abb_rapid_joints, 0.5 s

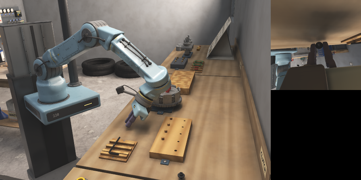R joints -14 58 -1 66 -55 103 -67, 632 61 23, -33 -50 -80, 84 -55 0, 17. Torso joints 482. Base. Camera 1305 -438 460, -73 59 -35, 64 77 -5
MoveAbsJ [-14.2,58.1,-0.7,65.9,-55.5,102.7,-66.9], vmax, fine, tool0;
g_MoveTo 17.5;
Set_torso [482.0];
Set_base [0.0,0.0,0.0];

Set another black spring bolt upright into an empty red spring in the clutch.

MoveAbsJ [-22.5,70.7,-14.8,50.3,-73.3,132.7,-90.8], vmax, fine, tool0;
g_MoveTo 7.9;
